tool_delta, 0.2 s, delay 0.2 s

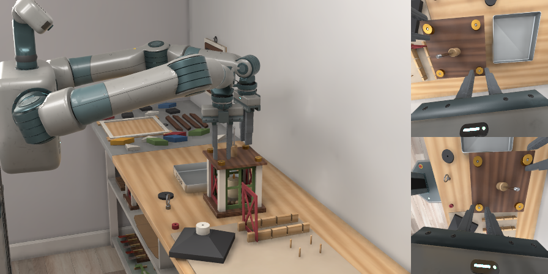R 49 703 1941, 0 100 0, 100 0 10, 31. L 137 703 2099, 0 100 0, -34 -1 94, 32. Base. Camera 918, 0 31 95, 100 1 0

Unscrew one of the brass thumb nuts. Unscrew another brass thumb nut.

R501499520500500502500 L499500520500500501500 B500500500
